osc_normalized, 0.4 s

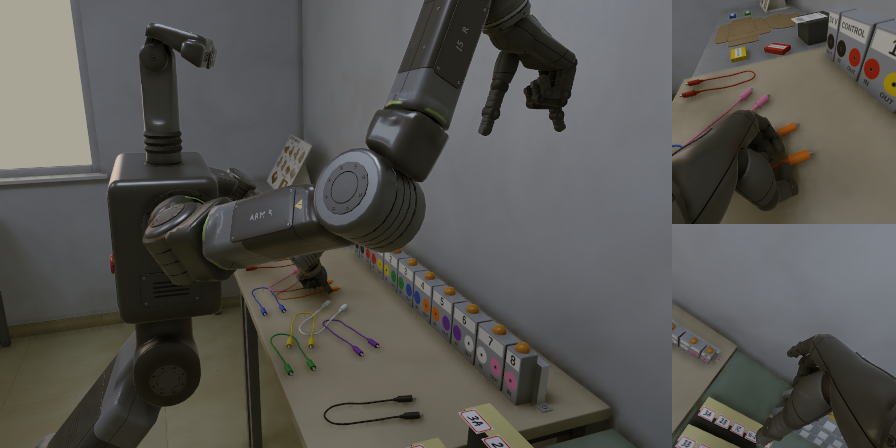R 451 -404 571, 0 0 -100, 100 0 0, 72, tips 15 -12 123, 15 106 124, 6 44 74, -10 40 66, -21 39 60. L 427 354 7, 47 3 -88, 5 -100 0, 6, tips 17 -32 105, 18 -62 107, 6 -44 74, -10 -40 66, -21 -39 59. Base. Camera -16 -982 652, 32 90 -30, 94 -33 1

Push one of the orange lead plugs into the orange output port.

[-0.002, 0.000, 0.000, 0.000, 0.000, 0.000, -0.50, 0.000, 0.000, 0.000, 0.000, 0.000, 0.000, 0.000, 0.000, 0.000, 0.000, 0.000, 0.000, 0.000, 0.000, 0.000, 0.007, 0.013, -0.059, 0.000, 0.000, 0.000, 0.86, 0.000, 0.014, 0.013, -0.004, -0.017, 0.010, 0.001, -0.004, 0.004, 0.000, 0.000, 0.008, -0.001, 0.008, -0.002, 0.000, 0.000, 0.000]
